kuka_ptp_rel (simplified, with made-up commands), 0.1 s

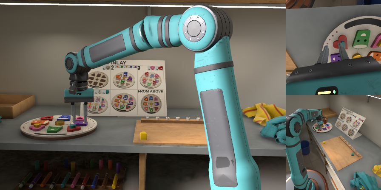R joints -74 9 99 0 72 41, 244 652 65, 0 0 -100, -54 84 0, 31. Camera -779 -64 404, 90 39 -19, 40 -92 2

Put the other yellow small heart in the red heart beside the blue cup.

PTP_REL {A1 1.12, A2 -2.18, A3 2.53, A4 0.04, A5 -0.37, A6 -2.07}
